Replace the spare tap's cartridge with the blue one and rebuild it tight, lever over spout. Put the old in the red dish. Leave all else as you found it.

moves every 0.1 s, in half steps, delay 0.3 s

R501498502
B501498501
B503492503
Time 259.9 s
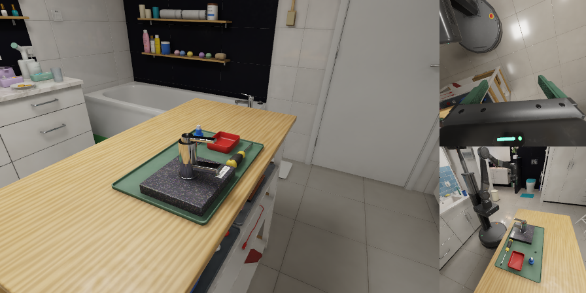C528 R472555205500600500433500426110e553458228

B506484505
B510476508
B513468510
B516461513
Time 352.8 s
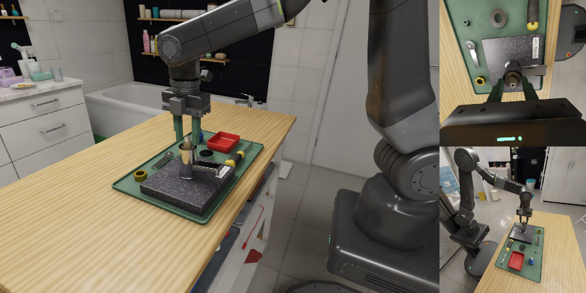C528 R481571390500600500589500455039e556465363

R503498499500500500461
hold
hold
hold
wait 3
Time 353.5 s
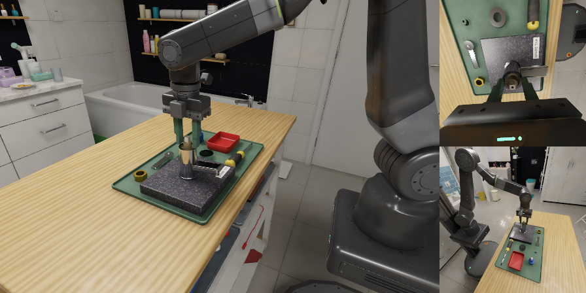C528 R481572390500600500589500455039e556465363

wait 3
R502488501
R502474501
R503450499
R503430502
R507424511
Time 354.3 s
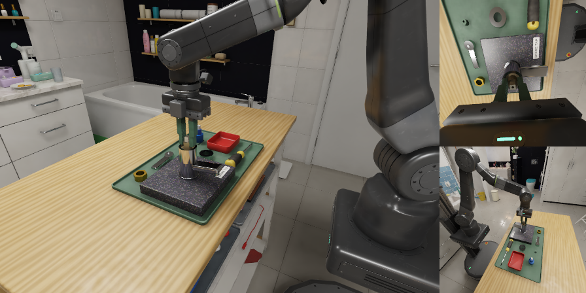C528 R481571390501600500589499455020e556465363

R514422530
R530450561
R540490590
R547506605
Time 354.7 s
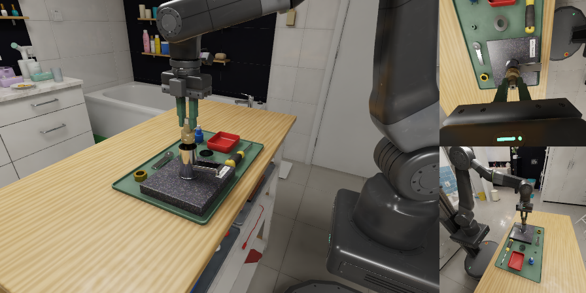C528 R481557392500600500589500455020e561463363

R550504608
R550500608
R550502608
R548512607
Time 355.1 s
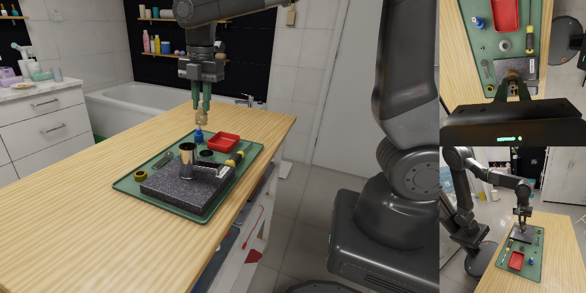C528 R490554411500600499589500455020e565462369

R547528601
R541554588
R532576570
R522584544
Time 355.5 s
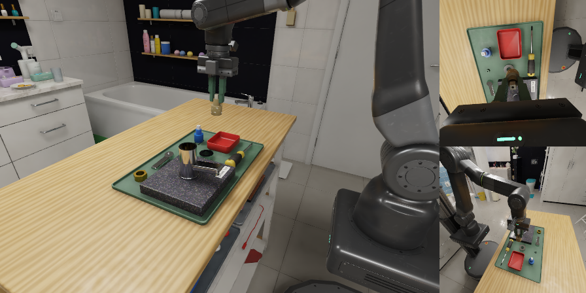C528 R500556435500600499589500455020e566463377

R512578522
R506556506
R503534499
R501514498
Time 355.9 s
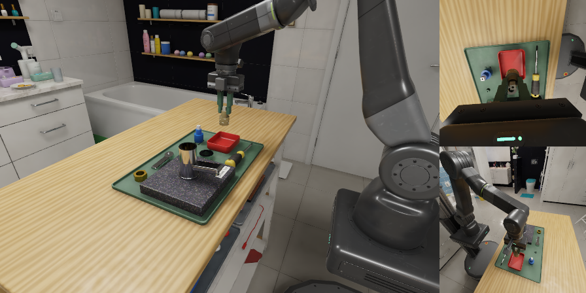C528 R506572448500600499589499455020e561468388

hold
hold
hold
hold
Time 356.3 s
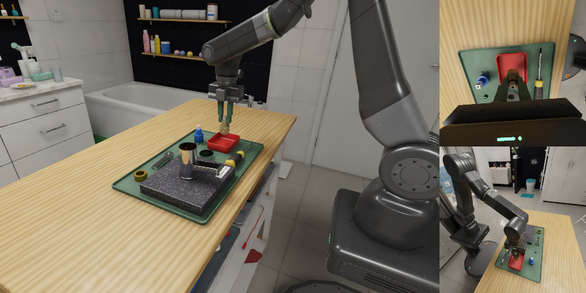C528 R506579449500600500589500455020e558470390

R501512498
R501526498
R501540498
R502546497
R502538497
R501526498500500500518
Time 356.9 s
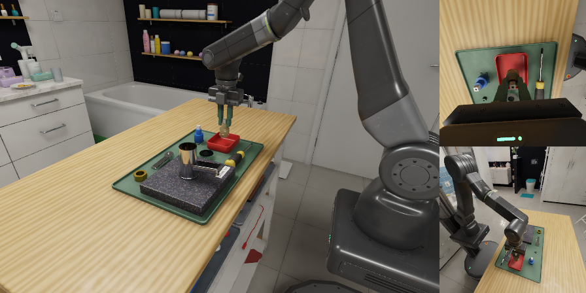C528 R506583449500600500589500455020e557471391

R501512498
hold
hold
hold
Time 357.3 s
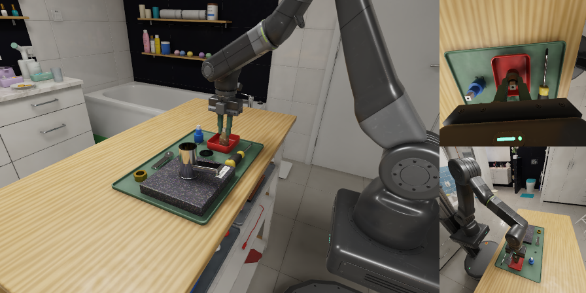C528 R506591448500600500589499455020e553474394

hold
hold
hold
R501480498
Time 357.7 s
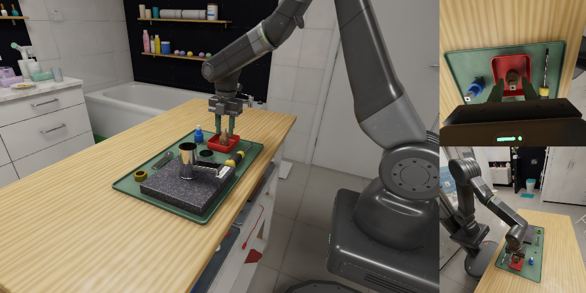C528 R506591448500600500589499455038e553474394

R500460500
R494444501
R482440503
R449458510
R417482519
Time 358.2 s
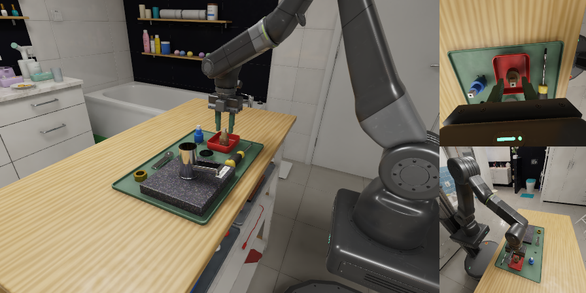C528 R506587449500600500589500455038e555472393

R408498522
R419502520
R448508512
R475514506
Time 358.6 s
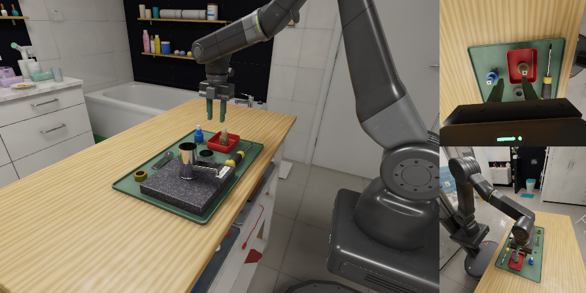C528 R496578451500600500589500455038e551474393

R492508502
R498502499
hold
hold
